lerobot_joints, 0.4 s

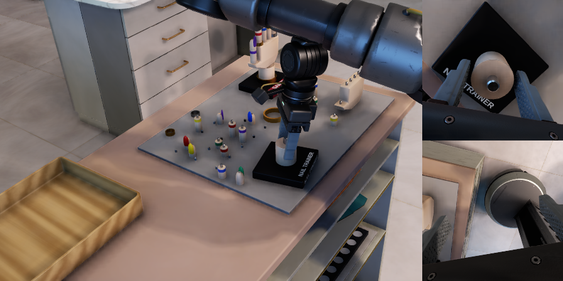R joints 132 34 -110 131 -70 29 -131, 400 -220 260, 0 0 -100, -68 -73 0, 110. L joints 108 34 -126 136 -71 -10 71, 395 291 69, 7 16 -98, 90 -43 0, 55. Torso joints 742. Camera -331 851 708, 74 -38 -56, -51 -86 -8
{"right_j1.pos": 132.2, "right_j2.pos": 34.2, "right_j3.pos": -110.3, "right_j4.pos": 131.5, "right_j5.pos": -70.3, "right_j6.pos": 28.7, "right_j7.pos": -131.1, "right_grip.pos": 100, "left_j1.pos": 108.4, "left_j2.pos": 33.7, "left_j3.pos": -125.7, "left_j4.pos": 135.7, "left_j5.pos": -71.0, "left_j6.pos": -9.7, "left_j7.pos": 71.2, "left_grip.pos": 50, "t1.pos": 741.9}

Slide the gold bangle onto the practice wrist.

{"right_j1.pos": 132.1, "right_j2.pos": 34.1, "right_j3.pos": -110.4, "right_j4.pos": 131.1, "right_j5.pos": -70.4, "right_j6.pos": 28.7, "right_j7.pos": -131.4, "right_grip.pos": 100, "left_j1.pos": 116.8, "left_j2.pos": 33.9, "left_j3.pos": -122.7, "left_j4.pos": 134.2, "left_j5.pos": -71.3, "left_j6.pos": 1.6, "left_j7.pos": 68.7, "left_grip.pos": 65, "t1.pos": 741.5}
